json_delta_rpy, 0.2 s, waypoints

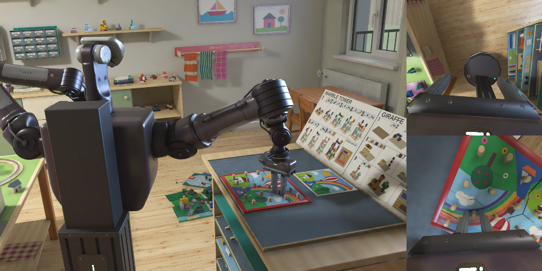R 251 -547 38, 0 0 -100, 66 75 0, 24. L 283 138 205, 0 0 -100, 0 -100 0, 110. Base. Camera -983 -361 667, 95 6 -32, 5 -100 -4

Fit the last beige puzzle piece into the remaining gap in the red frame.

{"right": {"position": {"x": 0.0, "y": -0.3, "z": 5.0}}, "left": {"position": {"x": -0.1, "y": 0.0, "z": 0.0}}}
